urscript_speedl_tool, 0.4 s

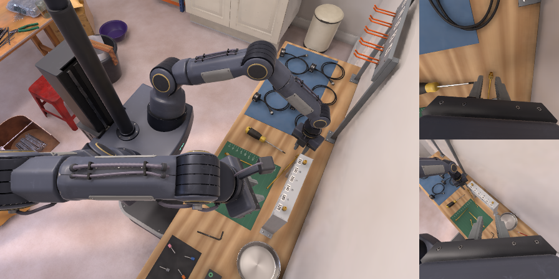R 94 568 185, 53 83 17, 31 0 -95, 27. L 370 987 501, -3 100 -9, 70 -4 -71, 27. Base. Camera 1036, -1 87 49, 100 1 0

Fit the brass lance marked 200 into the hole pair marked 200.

speedl(in_tool([0.000, 0.000, 0.000, 0.00, 0.00, 0.00]), a=5) # right
rq_move(192) # right
speedl(in_tool([0.002, 0.012, 0.062, 0.00, 0.00, 0.00]), a=5) # left
rq_move(202) # left
set_base([0.000, 0.000, 0.000])
